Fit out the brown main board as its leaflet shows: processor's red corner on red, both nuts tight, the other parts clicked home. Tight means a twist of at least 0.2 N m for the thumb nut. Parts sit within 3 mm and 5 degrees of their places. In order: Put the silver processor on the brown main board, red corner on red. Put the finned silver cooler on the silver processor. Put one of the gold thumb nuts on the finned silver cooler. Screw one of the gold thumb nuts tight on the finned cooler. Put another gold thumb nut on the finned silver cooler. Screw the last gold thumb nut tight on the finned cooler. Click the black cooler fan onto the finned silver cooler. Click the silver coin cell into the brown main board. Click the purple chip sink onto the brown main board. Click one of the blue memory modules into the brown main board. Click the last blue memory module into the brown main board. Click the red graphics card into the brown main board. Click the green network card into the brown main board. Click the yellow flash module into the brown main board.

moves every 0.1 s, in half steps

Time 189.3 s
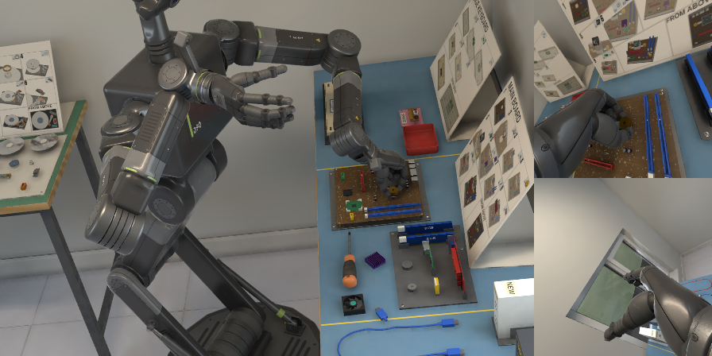C536 R480695586600499506506505400096t515488623i521606624m504606625r487607622l472604602e391743562 L532846693500600499405500470011t516472624i515436625m506457571r490460563l479461557e509776760

L499498503499616498500t500488496i502513496m500500497r500500497l501499498e489454590
L499498503499616498500t500487496i502514496m500500497r500500497l500500498
L499498503499616498500m500500497r500500497l500500498
L497498504499612498500m500500497l500500498e485452560
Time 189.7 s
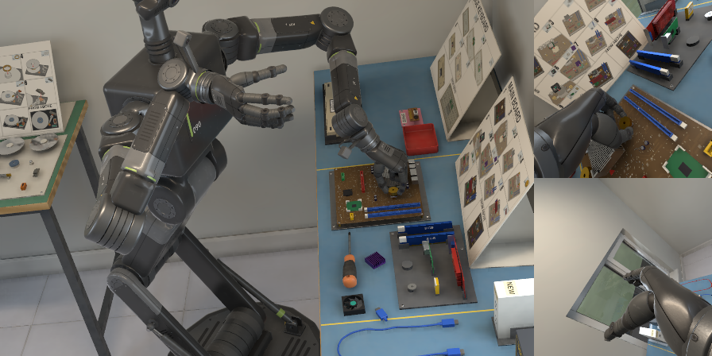C536 R480695586600499506506505400096t515488623i521606624m504606625r487607622l472604602e391743562 L532846693500600499413501550010t517471624i515436625m506457567r490460559l479460554e506767777

L497498504500606500500m500500497r500499497l500499498
L499496503499584498500t499494499i501507498m500500499r500500499l500500499
L501496502497554499500t500501500i500501500m500500502r500500501l500500501
Lt500501500i500499500m500500502
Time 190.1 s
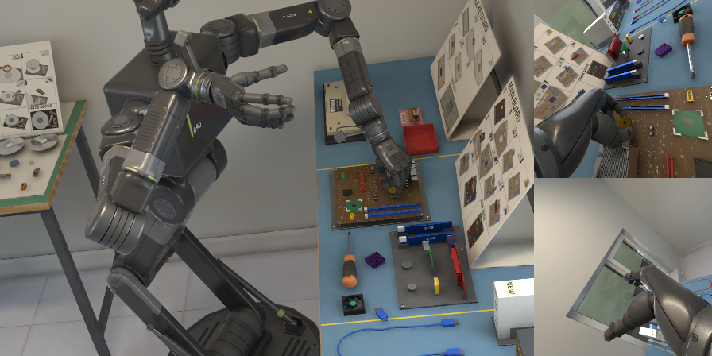C536 R480695586600499506506505400096t515488623i521606624m504606625r487607622l472604602e391743562 L532846693501600499449501586012t517472624i515435626m506457567r490460559l478460553e506757781

L501498502500498500500t500502500i500499500
L499500503500470500500t499502500i500499500
L499500503500440500500t499502500i500498500e494538501
L501498502498414501500i500499499
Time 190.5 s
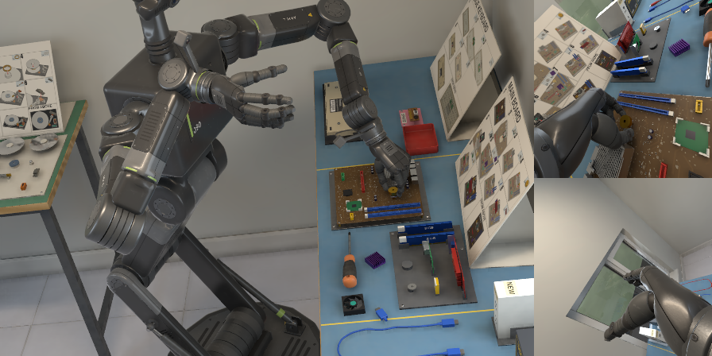C536 R480695586600499506506505400096t515488623i521606624m504606625r487607622l472604602e391743562 L532846694501600499427501568016t516475624i515432626m506457567r490460559l478460554e505761781

L501496497498396501500t500500499
L499498498500386500500t499500500i500498500m500500502r500500502l500500501e516550437
L499498498500386500500m500500504l500500502
L502498499501384502500t499501501m500500505r500500502l500500503e517544409
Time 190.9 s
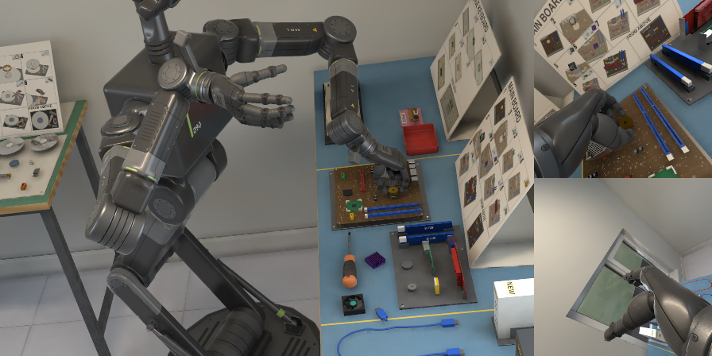C536 R480695586600499506506505400096t515488623i521606624m504606625r487607622l472604602e392743563 L532846693501600498400501507016t516475624i515431625m506457569r490460561l478460555e507771771

L500498500501384502500m500500504r500500502
L497498499501388502500r500500502e505540409
L496500500501396502500m500500502r500500502l500500502
L497498499501416502500t500495500i500505500r500500503l501501503
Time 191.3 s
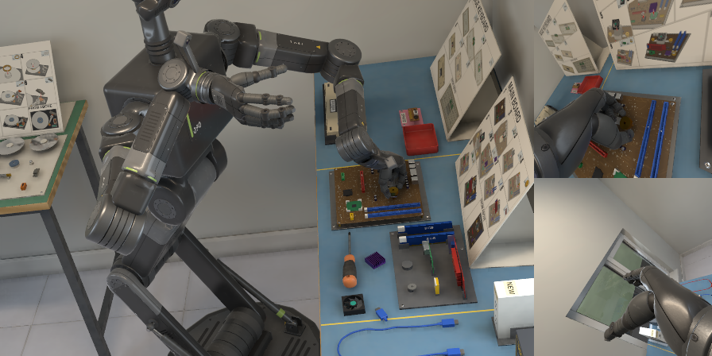C536 R480695586600499506506505400096t515488623i521606624m504606625r487607622l472604602e392743563 L532845693501600498425499433017t515476624i515430626m506457573r490460563l478460558e508780754

L498500501503446501500l501501502
L499498503503472501500t500495500i500506500
L499498503t500498499i500503499
Lt501492498i501508498m500500498r500500499l500500499
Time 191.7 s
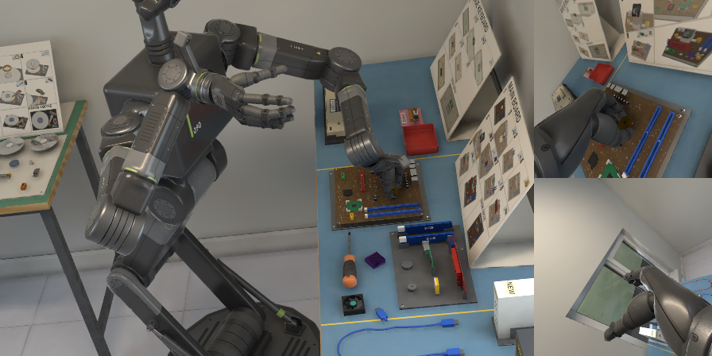C536 R480695586600499506506505400096t515488623i521606624m504606625r487607622l472604602e392743563 L532846693500600499445500416012t515472624i515435626m506457574r490460566l479461560e507783748

Lt501487496i501512496m500500497r500500497l500500497
L498498501t501485496i501513496m500500497
L498498501500504500500i502513496m500500497r500500497l501500497
L498498501500512500500m500500497r500500497
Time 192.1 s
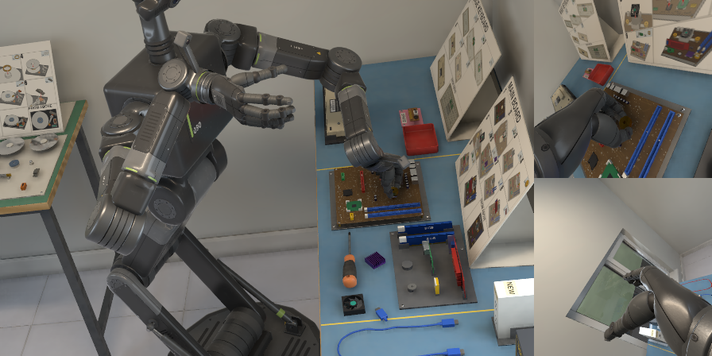C536 R480695586600499506506505400096t515488623i521606624m504606625r487607622l472604602e392743562 L532846693500600500444500417010t515471624i515436625m506457570r491460562l479461556e507783748

L498498501498532501500m500500497l501499498e505484522
L499498503499560498500m500500497r500500497l500500498
L499498503499584498500
L499498503499602498500m500500497r499499497l500500498e502460576
